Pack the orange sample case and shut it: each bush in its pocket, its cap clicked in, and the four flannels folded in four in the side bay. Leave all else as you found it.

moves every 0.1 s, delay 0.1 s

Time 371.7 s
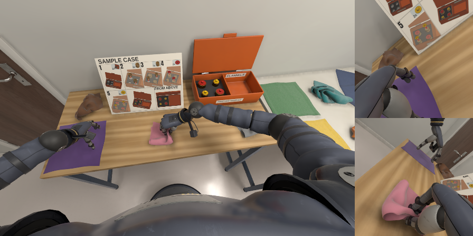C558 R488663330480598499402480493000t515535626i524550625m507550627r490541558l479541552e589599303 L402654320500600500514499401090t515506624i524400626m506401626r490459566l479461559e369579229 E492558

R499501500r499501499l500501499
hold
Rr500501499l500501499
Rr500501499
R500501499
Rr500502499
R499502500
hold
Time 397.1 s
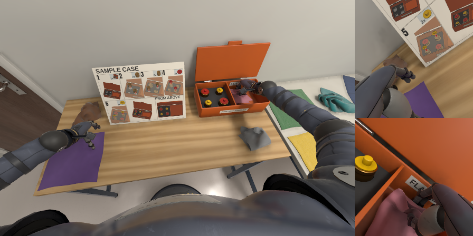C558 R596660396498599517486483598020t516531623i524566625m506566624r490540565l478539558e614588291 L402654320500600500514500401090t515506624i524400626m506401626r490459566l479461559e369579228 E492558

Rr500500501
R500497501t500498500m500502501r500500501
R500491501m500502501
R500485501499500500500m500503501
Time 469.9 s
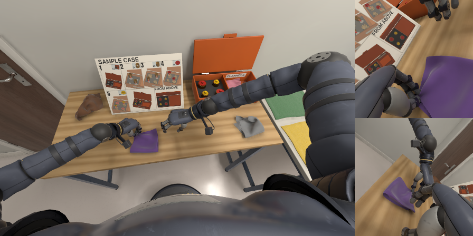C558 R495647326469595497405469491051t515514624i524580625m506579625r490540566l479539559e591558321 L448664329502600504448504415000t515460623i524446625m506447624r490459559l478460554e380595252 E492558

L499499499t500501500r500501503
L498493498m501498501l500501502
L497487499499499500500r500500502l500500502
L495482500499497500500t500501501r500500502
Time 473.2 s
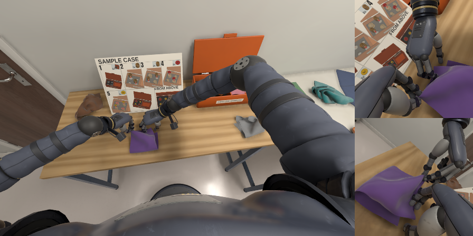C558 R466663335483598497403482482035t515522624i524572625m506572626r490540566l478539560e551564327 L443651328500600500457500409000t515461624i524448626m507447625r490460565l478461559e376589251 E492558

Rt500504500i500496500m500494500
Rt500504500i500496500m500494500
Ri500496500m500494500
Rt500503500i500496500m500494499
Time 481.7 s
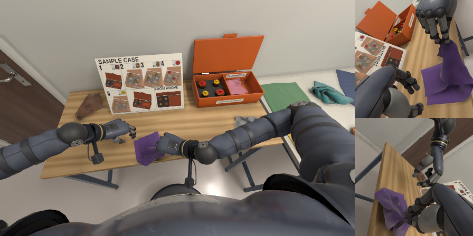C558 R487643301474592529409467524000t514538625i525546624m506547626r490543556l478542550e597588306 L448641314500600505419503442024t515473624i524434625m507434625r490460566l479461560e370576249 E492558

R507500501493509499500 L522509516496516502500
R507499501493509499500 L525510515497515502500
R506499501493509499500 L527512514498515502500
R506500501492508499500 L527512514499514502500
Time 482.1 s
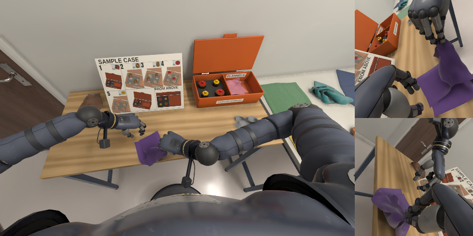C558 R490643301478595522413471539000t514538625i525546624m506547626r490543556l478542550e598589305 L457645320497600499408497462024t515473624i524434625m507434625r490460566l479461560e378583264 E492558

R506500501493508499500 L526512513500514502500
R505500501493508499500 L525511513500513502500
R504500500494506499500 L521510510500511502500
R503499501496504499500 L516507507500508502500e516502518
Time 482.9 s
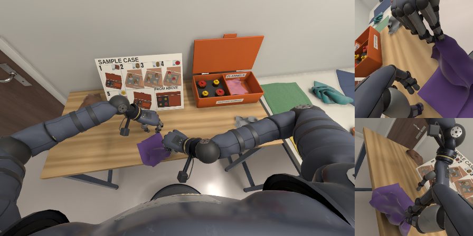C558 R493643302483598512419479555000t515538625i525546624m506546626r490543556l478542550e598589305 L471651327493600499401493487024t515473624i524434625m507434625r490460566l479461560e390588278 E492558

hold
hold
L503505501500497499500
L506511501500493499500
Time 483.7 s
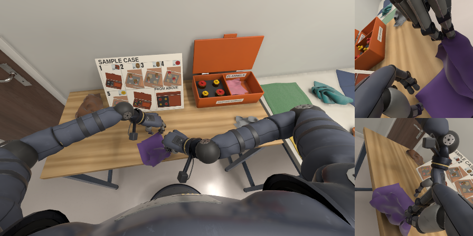C558 R493643302483598512419479555000t515538625i525546624m506546626r490543556l478542550e599589305 L476659328495600499405495469024t515473624i524434625m507434625r490460566l479461560e393593276 E492558

L509516502501489498500
L508513501500491499500
L504507500500495500500
hold
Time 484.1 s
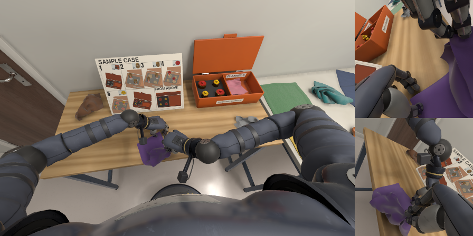C558 R493643302483598512419479554000t515538625i525546624m506546626r490543556l478542550e599589305 L479665329497600498410496457025t514474624i524434625m507434625r490460566l479461560e396598275 E492558

hold
Lt501495500i500503500m500504500
Li500504500
Lt501494500m500505500
Lt500495500i500504500m500505500
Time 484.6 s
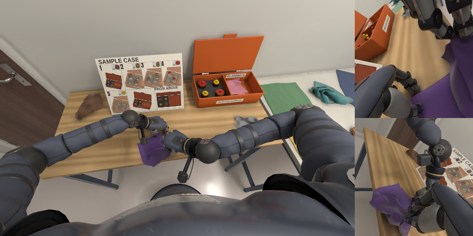C558 R493643302483598512419479554000t515538625i525546624m506546626r490543556l478542550e599589305 L479664329497600499410496456019t515471624i524437625m507437625r490460566l479461560e396598275 E492558

Lt500495500i500504500m500505500
Lt500495500i500504500m500505500
L500502500t500494500i500504500m500505500
Lt500493499i500504500m500505500
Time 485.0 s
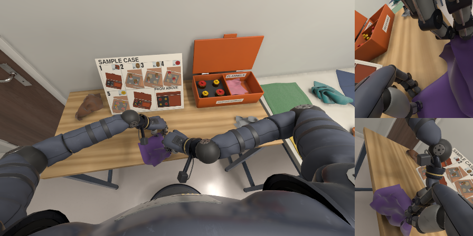C558 R493643302483598512419479554000t515538625i525546624m506546626r490543556l478542550e599589305 L479664329497600499410496456011t515468625i524441625m507443625r490460566l479461560e396598275 E492558

Lt500493499i500504500m500505500
Lt500493499i500505500m500506500
Lt500498499i500505500m500506499
Li500505500m499507499
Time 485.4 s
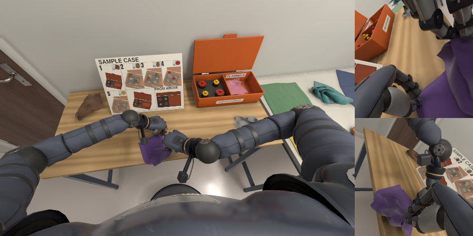C558 R493643302483598512419479554000t515538625i525546624m506546626r490543556l478542550e599589305 L479664329497600499410496456001t515463625i524446625m507448626r490460566l479461560e396598275 E492558

Li500505499
Li500505499
Lt501486496i498505498m499507496r500500499l500500499
Lt503473489i496510495m499512492r500500497l500500498
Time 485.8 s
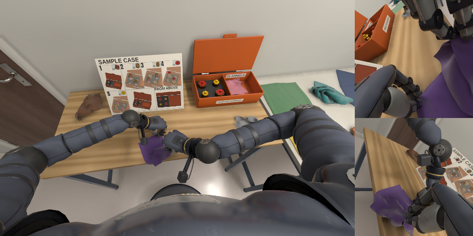C558 R493643302483598512419479554000t515538625i525546624m506546626r490543556l478542550e598589305 L479664329497600499410496456000t515466625i525451625m506451626r490460566l479461559e396598275 E492558

Lt505463482i495515492m498517488l501500497
Lr500500497
Li496517492r500500497l501499497
Lr500500497
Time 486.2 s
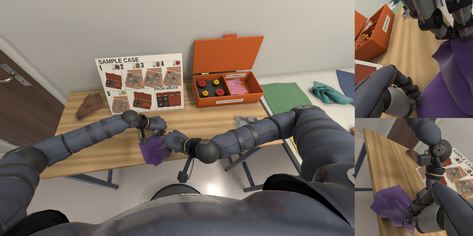C558 R493643302483598512419479554000t515538625i525546624m506546626r490543556l478542550e599589305 L479665329497600499410496456000t514463624i521449625m506451625r490460563l479461557e396598275 E492558

Lr500500497l500500498
Lr500500497l500500498
R502499501499502500500 L499498499500499500500m498517489l500500498
R505497504499504499500 L497492500500497499500t504465482r500499497l500499498
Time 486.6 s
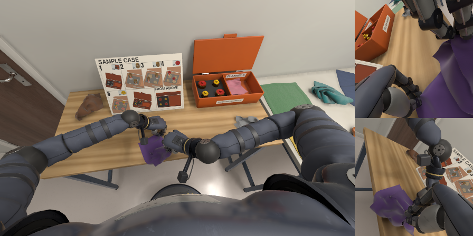C558 R493643302483598512419479555000t515538625i525546624m506546626r490543556l478542550e599589305 L479664329497600499410496456000t515463624i523450625m506451625r490460559l479461554e396598275 E492558

R509495507498506498500 L495485501501494499500
R511493510498508498500 L493478502501492499500l500499499
R513492512498510497500e504492503 L492475501501490498500r499499499l500499499
R513491513498511497500 L491474501501489498500
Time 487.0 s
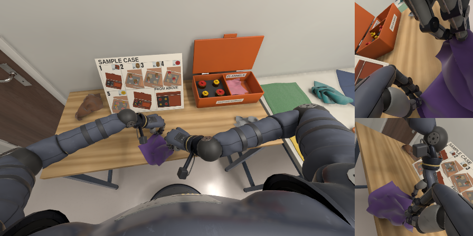C558 R497641305486598511424483563000t515538625i525546624m506546626r490543556l478542550e601587305 L477657329499600499415498448000t515463624i523450625m506451625r490459557l479459552e392596272 E492558

R511491513497511497500 L491476500501487499500r499499499l500499499
R509492514497511497500 L490479499500485500500r500498499
R507492514497511497500 L489483497500484500500
R506492513496511497500 L488484496500484500500
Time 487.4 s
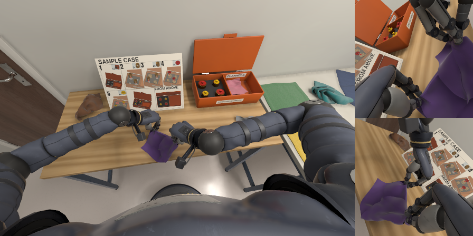C558 R502637311492599508435489575000t515539625i525546624m506546626r490543556l478542550e601584306 L473647329500600500427500432000t515463624i523449625m506451625r490457556l478458551e388595268 E492558

R506493513496511498500 L489484496500483500500
R506493514497511498500 L489485497500483500500e495498494
R505493513497512498500 L489485497500484500500t504465483
R505493512497511497500 L489485497500484500500
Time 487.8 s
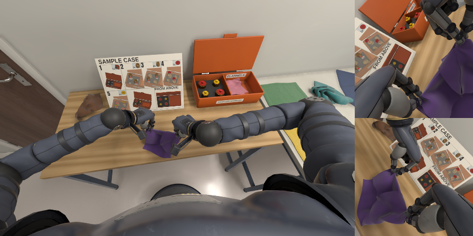C558 R505634316496600504448495585000t515539625i525546624m506546626r490543556l478542550e599583308 L468641328500600501446501416000t515463624i523449625m506451625r490457556l478458551e386594264 E492558

R504493512498511498500e493496507 L490486496499484501500
R504494512499510498500e494495507 L491488495499484501500i495518491m498518489
R504495511499510499500 L492489495500483500500
R503495509499510499500 L492490494500483500500t504465482
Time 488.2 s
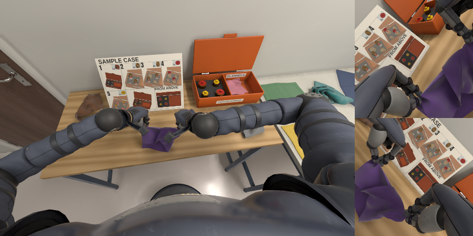C558 R507631321499600501462499592000t515539625i525546624m506546626r490543556l478542550e597581310 L464635326500600500468500405000t515462624i524449626m506451626r490457556l478458551e386595263 E492558

R502496508499509499500 L493491494500484500500
R501497508500509500500 L493492493500484501500
R501497508500509500500 L493492493500484501500
R501497507500509500500 L494493493500484500500
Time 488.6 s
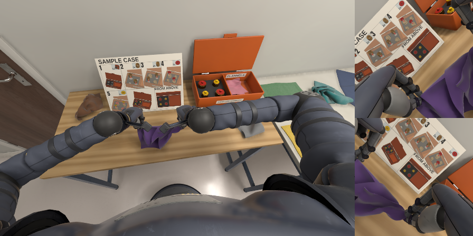C558 R507630325500600500475500597000t515539625i525546624m506546626r490543556l478542550e594582312 L460631323500600501492501400000t515462624i524450625m506451626r490457556l478458551e387598262 E492558

R501497507500508500500 L495494494500485500500
R501498505500506500500 L496495495499488500500
R501498504500504499500 L497496497499492501500
hold
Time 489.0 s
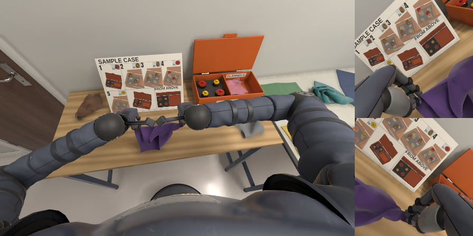C558 R508629327500600500485500599000t515539625i525546624m506546626r490543556l478542550e592583312 L458629321501600500512500401000t515462624i524450625m506452626r490457556l478458551e390600263 E492558

R500500500500501500500 Lt504470484
hold
L500500499500500500500t503476486i495515493m498512492
R500500500 Li495515493
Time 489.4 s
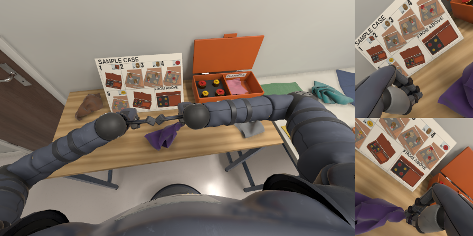C558 R508628327500600500487500599000t515539625i525546624m506546626r490543556l478542550e592583312 L458628321500600500513500401000t516452621i524452624m506456623r490457556l478458551e390601263 E492558

L500500500
Lt503476487i495515492m499509493
Lm499508493
Li495516492m499509493
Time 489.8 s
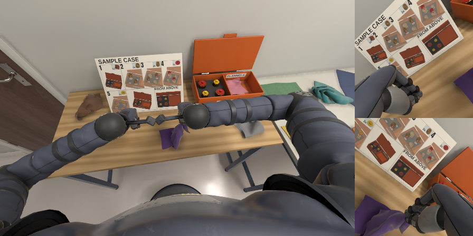C558 R508629328500600500487500599000t515539625i525546624m506546626r490543556l478542550e592583312 L458629321500600500514500401000t516452621i524451625m505456623r490457556l478458551e390601263 E492558

Lt503482491i496513494m500507495r500499498l500499499
Lt501491495i498508497m500503498l500499498
Lt500499499i500503499m500499501
Lt499507501i501500500m501496502
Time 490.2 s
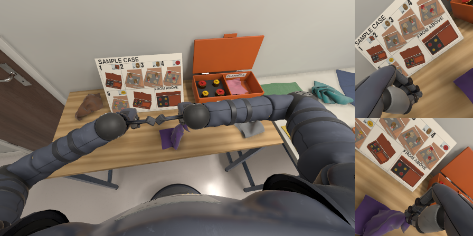C558 R508629328500600500487500599000t515539625i525546624m506546626r490543556l478542550e592583312 L458628321500600500514500401000t515452621i524450625m505454623r490456554l478457549e390600263 E492558

Lr500501502l501501502
Lt498506501i500500501r500502504l501502504
Lt498505501m500497502r500502504l501502504
R502501500500499500500 L501501500t498506501i501499500m499495502r500501503l501501503
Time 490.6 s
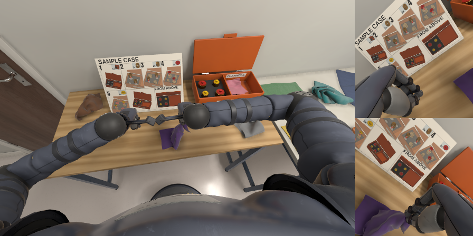C558 R508629328500600500487500599000t515539625i525546624m506546626r490543556l478542550e592583312 L458628321500600500514500401000t516455621i526449626m505454623r490458557l478459552e390600263 E492558

R507503502500498500500 L502502500500501500500t498512502i502492502m499488503r500501504l501501503
R514506503500497500500 L505504500500503500500t498521502i502483502m499479503r500501504l500501503
R520509505500495500500e527492488 L508507501500504500500t499521502i500478501m500480502
R524511506500493500500e531489485 L511510502500504500500i499488499m501485500r500500502l500500502
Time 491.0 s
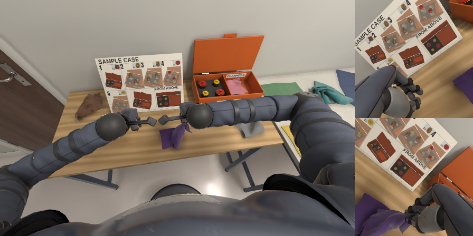C558 R512630328500600500483500599000t515539625i525546624m506546626r490543556l478542550e599581309 L460630321500600500511500401015t514469623i527440628m504439626r490459562l479460555e391601263 E492558

R525513507500493501500e531489482 L515515504500504500500i499491498r500500502l500500502
R523515506500494501500 L519518506500504500500t500502500i499496498
R519515505500495500500 L521520509500503500500r500500502l500500502
R515515505500495500500 L522521509500503500500i499499499r500500502e517509509
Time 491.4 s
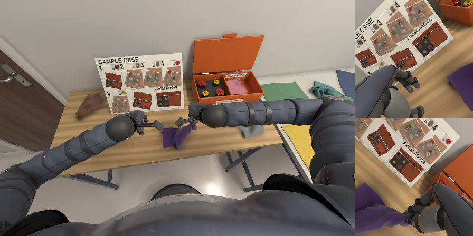C558 R521636331500600500474500596000t515539625i525546624m506546626r490543556l478542550e610578302 L466636323500600500505500400036t514479623i525428626m505428626r490459564l478460558e396605265 E492558

R514514505500495500500 L522521509t501499501i499500500m501500500e517508509
R514514505500496500500 L521520510501502500500m501501499l501500501
R514513504500496500500 L521520509501502499500i499501500r500501501
R513512504500496500500 L519518508500502500500
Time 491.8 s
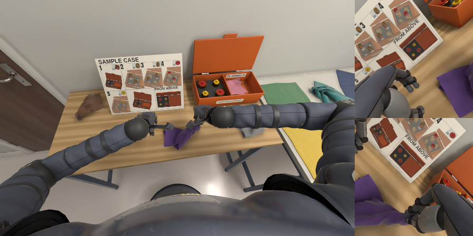C558 R527643333500600500467500594000t515539625i525546624m506546626r490543556l478542550e615577297 L475646327500600500502500400035t515479624i524428626m506429625r490459565l479460559e404609269 E492558

R510509503501497500500 L516514506500502500500
R506506502501498500500 L511510505
R503503501500499500500
hold
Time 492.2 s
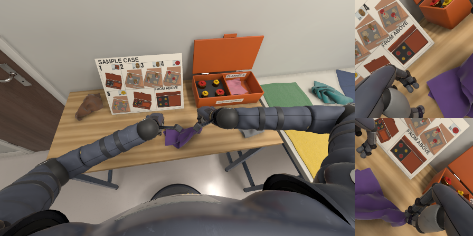C558 R531646334500600501463500593000t515539625i525546624m506546626r490543556l478542550e617576295 L481651330500600500500500400034t515478624i524429626m506429625r490460566l479460559e408611270 E492558

R500500500
L500500500
R500500500500499500500 L502501501500501500500
R500500500500498500500 L505503505500502500500
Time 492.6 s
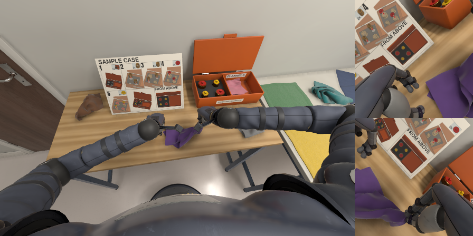C558 R531646335500600500463500593000t515539625i525546624m506546626r490543556l478542550e617576295 L482651330500600500500500400034t515478624i524429626m506429625r490460566l479460559e408611270 E492558

R500500500500496500500 L509504510500504500500
R500500500500495500500 L513506513500505500500
R500500500500494500500 L515509515500506500500
R500499500500494500500 L515512515500506500500
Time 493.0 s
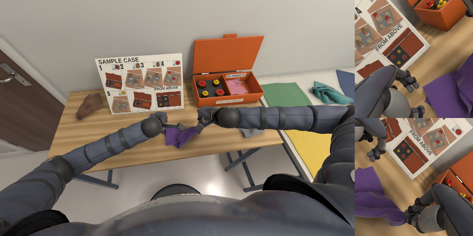C558 R531646335500600500457500590000t515539625i525546624m506546626r490543556l478542550e618575295 L486654334500600500493500400034t515478624i524429626m506429625r490460566l479460559e413611273 E492558

R500499500500495500500 L513515513501505500500
L509519508
R500500500500499500500 L505520504500501499500e505503500
L502518502e503502500
